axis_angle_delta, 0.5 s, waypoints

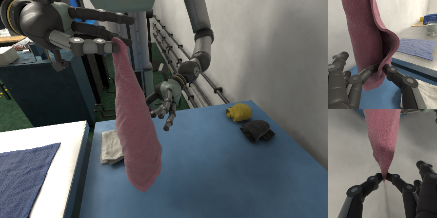R 587 -32 1285, 36 90 -25, -92 39 5, 0, tips 0 -7 145, 23 78 145, 0 10 148, -23 78 145. L 522 19 1064, 64 -75 -18, -77 -60 -21, 0, tips 0 8 146, 23 -78 145, 0 -9 147, -23 -78 145. Base. Camera 904 4 1378, -77 14 -62, 19 98 -2

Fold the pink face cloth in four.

right position: 0.6 0.8 -1.2; rotation: 0.29 0.68 -0.68 13.0; thumb: 0.0 2.5 -1.5; index: 0.0 0.0 0.0; middle: 0.0 -3.9 -2.5; ring: 0.0 0.0 0.0
left position: 1.3 3.1 1.2; rotation: 0.87 -0.45 0.19 8.8; thumb: 0.0 -2.6 -1.6; index: 0.0 -0.1 0.0; middle: 0.0 3.8 -2.5; ring: 0.0 0.0 0.0
base: 0.0 0.0 0.0
